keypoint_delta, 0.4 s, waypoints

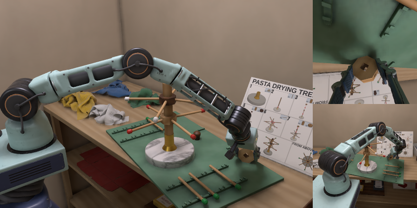R 311 651 1045, 29 79 54, -89 0 46, 59. Base. Camera 700, -2 38 93, 100 5 0

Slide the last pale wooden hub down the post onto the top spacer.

R500485500490501505506500496 B501500500
